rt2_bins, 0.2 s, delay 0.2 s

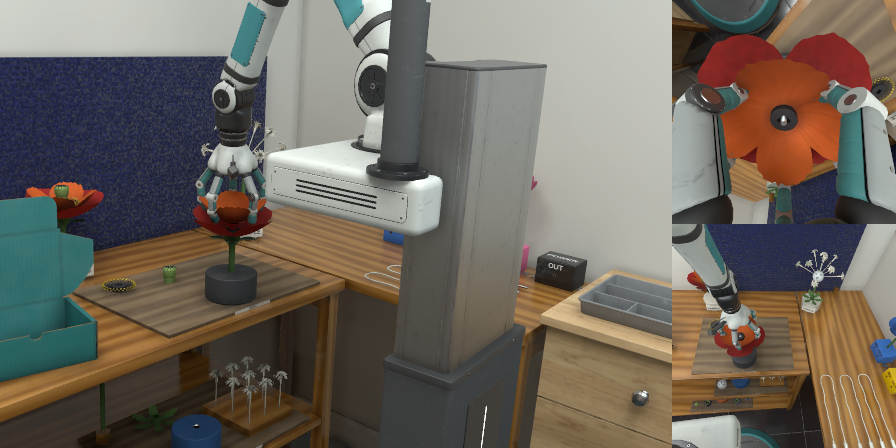R 519 -101 213, 8 -11 -99, 98 -19 10, 111, tips 0 -69 146, 59 -19 147, 36 49 147, -35 48 146, -57 -19 147. Camera -601 1118 641, 55 -79 -26, -81 -58 6

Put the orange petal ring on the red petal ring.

0 128 128 122 128 128 128 81 128 126 128 131 127 128 129 129 128 128 129 128 127 128 128
